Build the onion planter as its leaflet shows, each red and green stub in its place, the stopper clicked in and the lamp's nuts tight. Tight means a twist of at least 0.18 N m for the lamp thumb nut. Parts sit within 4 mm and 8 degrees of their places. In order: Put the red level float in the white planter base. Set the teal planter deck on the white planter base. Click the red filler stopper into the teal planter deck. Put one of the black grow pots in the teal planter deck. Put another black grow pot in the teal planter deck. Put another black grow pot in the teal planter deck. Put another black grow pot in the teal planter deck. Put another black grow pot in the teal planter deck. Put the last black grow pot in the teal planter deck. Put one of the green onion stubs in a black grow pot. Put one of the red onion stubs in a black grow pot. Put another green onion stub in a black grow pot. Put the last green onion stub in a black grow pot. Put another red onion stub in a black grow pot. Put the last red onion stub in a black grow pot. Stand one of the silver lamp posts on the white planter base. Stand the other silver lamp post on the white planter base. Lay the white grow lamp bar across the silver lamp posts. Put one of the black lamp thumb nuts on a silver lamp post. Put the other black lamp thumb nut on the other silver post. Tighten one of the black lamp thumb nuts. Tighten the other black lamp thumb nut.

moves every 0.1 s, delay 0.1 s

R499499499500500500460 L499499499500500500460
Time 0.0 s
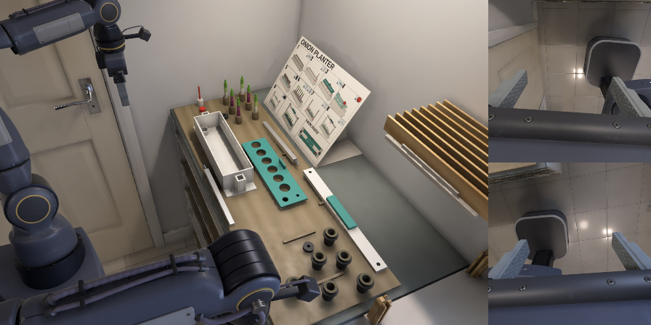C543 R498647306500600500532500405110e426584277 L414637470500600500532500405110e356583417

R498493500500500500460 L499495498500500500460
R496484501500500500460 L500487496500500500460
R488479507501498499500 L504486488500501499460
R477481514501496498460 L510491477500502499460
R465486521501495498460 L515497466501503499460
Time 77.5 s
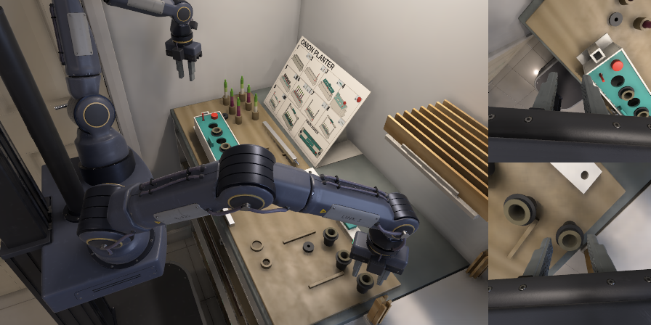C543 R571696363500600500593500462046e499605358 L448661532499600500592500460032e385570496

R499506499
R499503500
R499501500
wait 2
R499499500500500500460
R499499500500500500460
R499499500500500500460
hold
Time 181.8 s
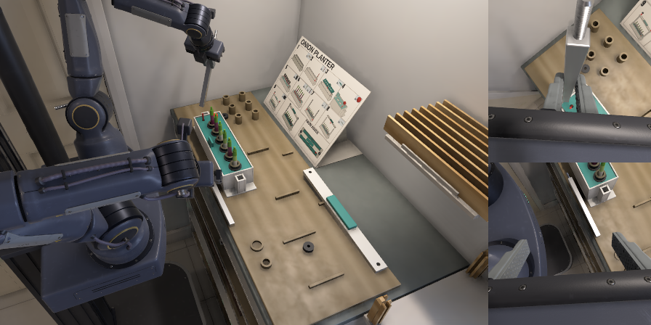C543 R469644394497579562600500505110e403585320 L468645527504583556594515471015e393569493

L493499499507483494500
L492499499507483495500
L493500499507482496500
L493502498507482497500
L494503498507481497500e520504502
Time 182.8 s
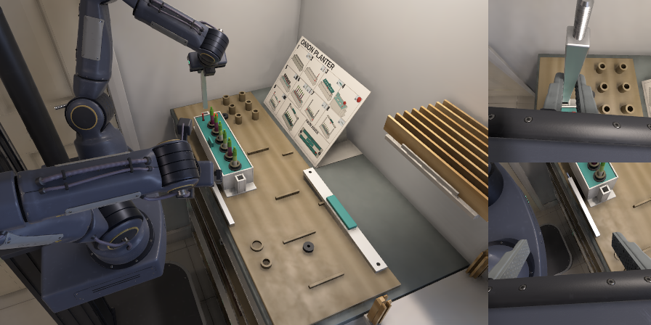C543 R469644394497579562600500505110e403585320 L462650525475568568594501534015e408571493

L498509499
L499505499500499500500
L499501500
hold
hold
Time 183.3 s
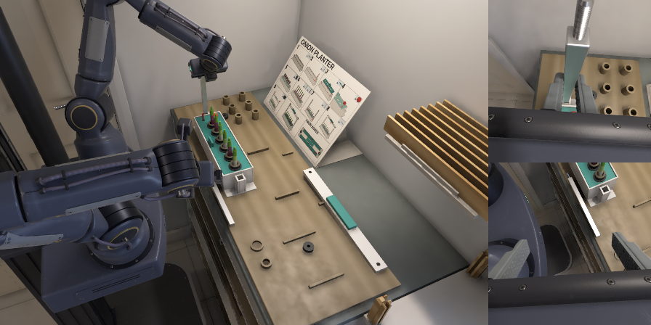C543 R469644394497579562600500505110e403585320 L462653525472568568593500538015e412572493

L498502501
L498504501501501499500
hold
hold
hold
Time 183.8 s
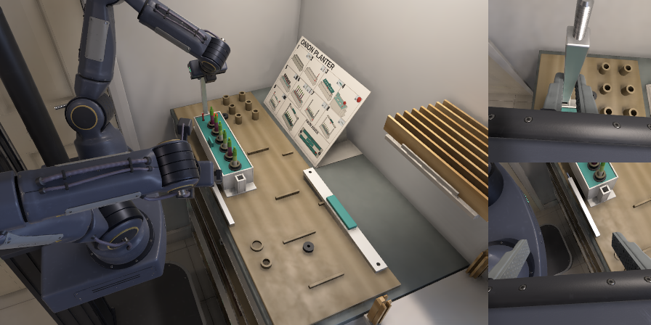C543 R469644394497579562600500505110e403585320 L462655525473568568593499537015e412572493

hold
hold
L500500500
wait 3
L499500499500499501500
L499501499
L499502499
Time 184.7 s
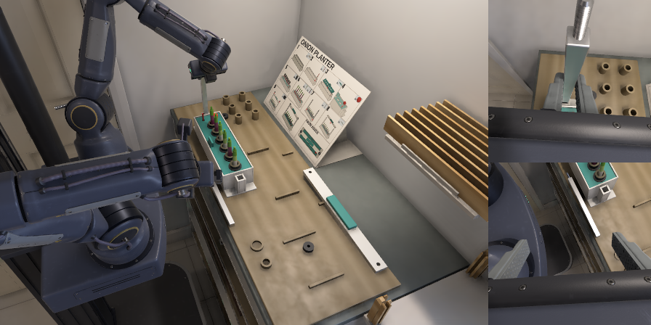C543 R469644394497579562600500505110e403585320 L462655525473568568593499537015e413572493

L499502500
L499503500
L499503500
L499503500
L499503500
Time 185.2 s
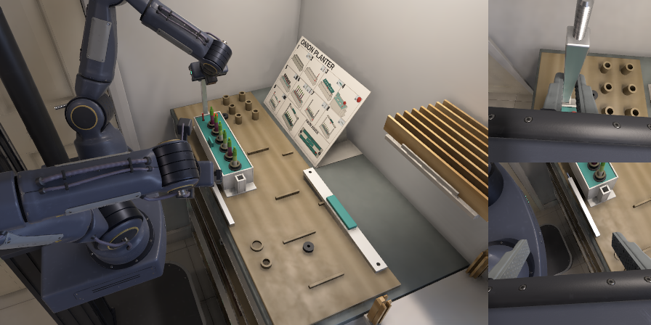C543 R469644394497579562600500505110e403585320 L462656525472568568593500538015e414573493

hold
L499500500501500500500
hold
hold
L499507500
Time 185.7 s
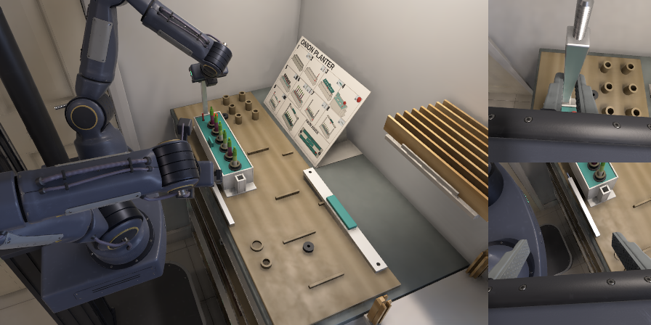C543 R469644394497579562600500505110e403585320 L462657525472568568593500538015e415573493

L499515500
L499520500
L499520501
L498517500
L498513500
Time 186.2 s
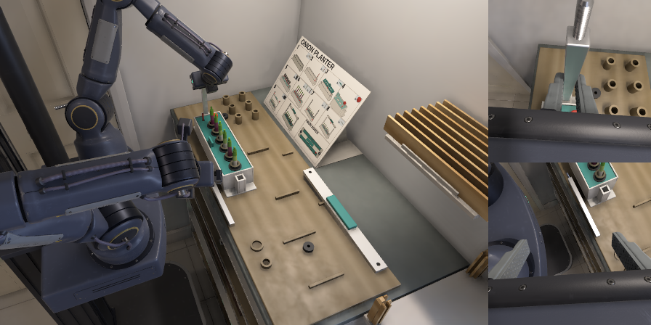C543 R469644394497579562600500505110e403585320 L462665525472567568593500538015e419575493

L499510500
L499507501
L499504501
hold
hold
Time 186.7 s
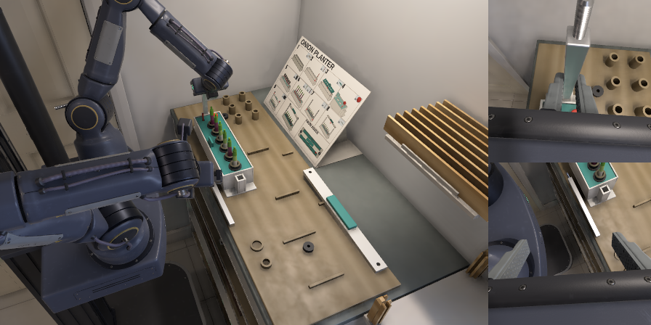C543 R469644393497578562600500505110e403585320 L462669525472567569593500538015e422576493

hold
L499502501500500500515
L499502501500500500511
hold
hold
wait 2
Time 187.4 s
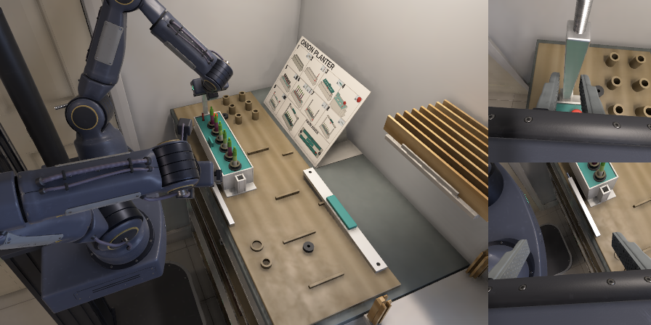C543 R469644394497579562600500505110e403585320 L462670525472567569593500538026e422577493

R499496501499500500460 L500496496
R500491502498500500460 L503489490
R501495506496499499460 L505478486
R502507512493497498500 L504468487499501500500
R504521518489495497460 L502465488497505501500
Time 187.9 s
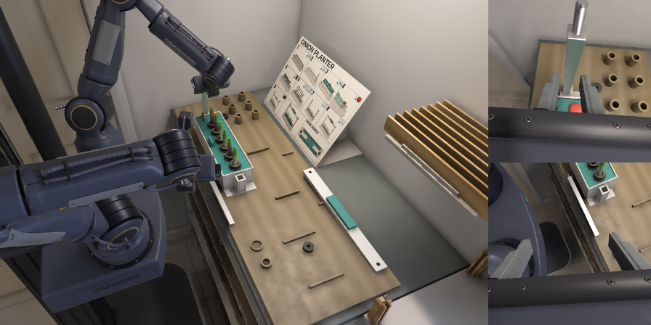C543 R469643395497581558600499506094e404584321 L464664521472567569593500538026e421575492

R506531523485494496460 L500470488495511503500
R507536525483494496460 L498476487494516504540
R507538526482494496460 L498480485493517505540
R507537525483494495460 L498482485493517505540
R508537525483494495471 L498482485493517505540
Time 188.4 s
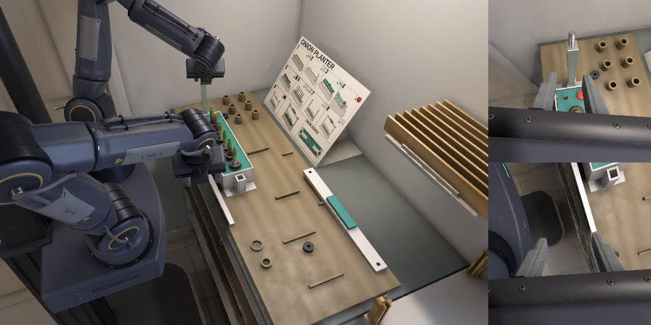C543 R473660408497595532598497518051e425573333 L464650514484573567599509515040e408570491

R508536525483494495500 L498482485493517505540
R508536526483493495500 L498482484493517505540
R508536526483493495500 L498481484493517504534
R508536525483494495500 L498481484493517504500
R507535524483494495500 L497481484493517505500
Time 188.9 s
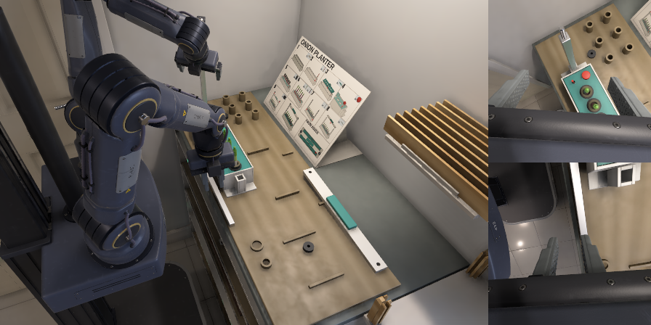C543 R478680421502600501595498531029e454568362 L463641506497580560597517482110e395568491

R507534522485494496500 L497482484493517505500
R506532517488496497500 L498481483493517505500
R503526509494498498500 L498482483493517505500
R501517503498499499500 L497482482493517505500
R500511500 L497481481493517504500
